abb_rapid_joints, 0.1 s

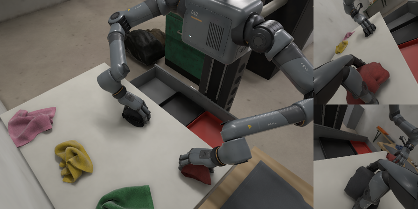R joints 49 49 -58 101 101 -71 -68, 476 -71 141, 0 0 -100, -47 88 0, 96, tips 17 -12 122, 29 105 124, 6 106 125, -18 103 121. L joints 4 71 -19 114 91 -55 -42, 474 295 142, 0 0 -100, -44 90 0, 96, tips 17 10 123, 29 -102 125, 6 -103 125, -18 -102 121. Torso joints 637. Base. Camera 872 490 953, -46 -49 -74, -73 69 0
T_ROB_R: MoveAbsJ [48.6,49.3,-58.4,101.3,100.8,-71.1,-68.1], vmax, fine, tool0;
T_ROB_R: g_MoveTo 96.0;
T_ROB_R: Set_thumb [16.9,-11.8,122.2];
T_ROB_R: Set_index [29.0,105.1,123.8];
T_ROB_R: Set_middle [5.6,106.5,124.5];
T_ROB_R: Set_ring [-17.7,103.3,121.2];
T_ROB_L: MoveAbsJ [3.6,71.5,-18.8,114.4,91.2,-54.8,-42.4], vmax, fine, tool0;
T_ROB_L: g_MoveTo 96.0;
T_ROB_L: Set_thumb [16.9,10.1,122.8];
T_ROB_L: Set_index [28.6,-101.7,124.9];
T_ROB_L: Set_middle [5.6,-103.4,124.7];
T_ROB_L: Set_ring [-17.6,-102.5,121.0];
Set_torso [636.9];
Set_base [0.0,0.0,0.0];

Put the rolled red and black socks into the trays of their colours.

T_ROB_R: g_MoveTo 85.1;
T_ROB_R: Set_thumb [16.9,1.2,125.2];
T_ROB_R: Set_index [29.0,98.1,125.8];
T_ROB_R: Set_middle [5.6,101.5,125.5];
T_ROB_R: Set_ring [-17.0,100.9,121.2];
T_ROB_L: g_MoveTo 95.9;
T_ROB_L: Set_thumb [16.9,9.1,122.8];
T_ROB_L: Set_index [28.8,-101.9,125.2];
T_ROB_L: Set_middle [5.6,-104.0,124.7];
T_ROB_L: Set_ring [-17.6,-100.5,121.0];
